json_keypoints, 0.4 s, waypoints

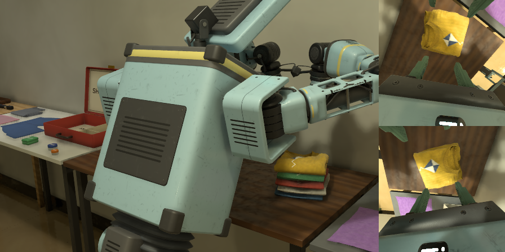R 487 -170 1046, 0 12 -99, 94 34 4, 64. L 443 -60 1050, 10 -17 -98, -94 -33 -4, 64. Base. Camera -854 -827 1408, 71 65 -26, 67 -75 -5
{"right": {"points": [486.9, -184.2, 1165.3, 447.1, -183.9, 1044.5, 526.0, -155.5, 1047.8]}, "left": {"points": [431.3, -39.5, 1167.5, 403.5, -74.2, 1048.4, 482.7, -46.5, 1051.4]}, "base": [0.0, 0.0, 0.000]}

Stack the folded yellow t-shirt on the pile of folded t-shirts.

{"right": {"points": [433.1, -189.2, 1175.2, 384.3, -191.5, 1054.3, 480.9, -159.2, 1057.7]}, "left": {"points": [379.1, -35.4, 1177.2, 341.8, -71.7, 1057.6, 438.7, -40.4, 1061.3]}, "base": [0.1, 0.1, 0.000]}
